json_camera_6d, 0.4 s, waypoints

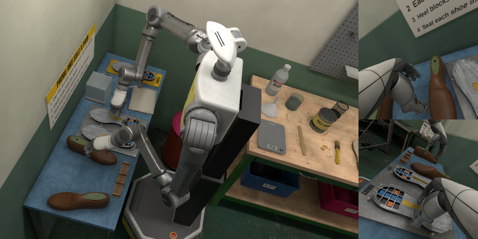R -332 -32 1751, -14 63 77, -34 69 -63, 6, tips 17 35 122, 19 66 123, 7 48 73, -11 45 65. L -388 150 1513, -31 51 80, 94 3 34, 68, tips 12 -10 134, 25 -94 135, 6 -94 135, -11 -94 131. Base. Camera 1439, 24 -60 -76
{"right": {"position": [-0.332, -0.032, 1.751], "rotation": [0.929, 0.350, -0.117, -0.342, 0.695, -0.633], "gripper": 0.006, "thumb": [0.017, 0.035, 0.122], "index": [0.019, 0.066, 0.123], "middle": [0.007, 0.048, 0.073], "ring": [-0.011, 0.045, 0.065]}, "left": {"position": [-0.388, 0.150, 1.513], "rotation": [-0.146, -0.857, 0.494, 0.941, 0.034, 0.337], "gripper": 0.068, "thumb": [0.012, -0.010, 0.134], "index": [0.025, -0.094, 0.135], "middle": [0.006, -0.094, 0.135], "ring": [-0.011, -0.094, 0.131]}, "base": [0.000, 0.000, 0.000]}

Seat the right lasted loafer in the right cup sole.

{"right": {"position": [-0.289, -0.101, 1.783], "rotation": [0.761, 0.577, -0.296, -0.622, 0.523, -0.583], "gripper": 0.006, "thumb": [0.017, 0.034, 0.122], "index": [0.019, 0.066, 0.123], "middle": [0.007, 0.047, 0.079], "ring": [-0.011, 0.044, 0.070]}, "left": {"position": [-0.414, 0.129, 1.526], "rotation": [-0.570, -0.787, 0.237, 0.735, -0.360, 0.574], "gripper": 0.069, "thumb": [0.012, -0.008, 0.134], "index": [0.025, -0.093, 0.135], "middle": [0.006, -0.094, 0.135], "ring": [-0.011, -0.094, 0.131]}, "base": [0.000, 0.000, 0.001]}
